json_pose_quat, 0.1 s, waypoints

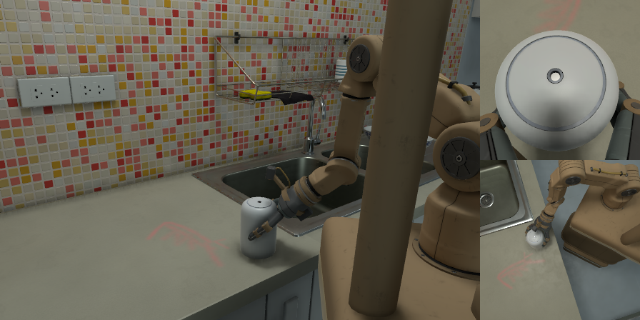R 295 304 61, 10 72 -69, 99 -13 1, 74, tips 0 -46 122, 10 42 123, -10 44 123. Camera -428 248 452, 94 13 -32, 14 -99 2
{"arm": {"position": [0.295, 0.304, 0.061], "rotation": [0.258, -0.689, -0.607, -0.300], "gripper": 0.074, "thumb": [0.000, -0.046, 0.122], "index": [0.010, 0.042, 0.123], "middle": [-0.010, 0.044, 0.123]}}

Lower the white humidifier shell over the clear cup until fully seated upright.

{"arm": {"position": [0.295, 0.305, 0.060], "gripper": 0.079, "thumb": [0.000, -0.049, 0.122], "index": [0.010, 0.045, 0.123], "middle": [-0.010, 0.047, 0.123]}}
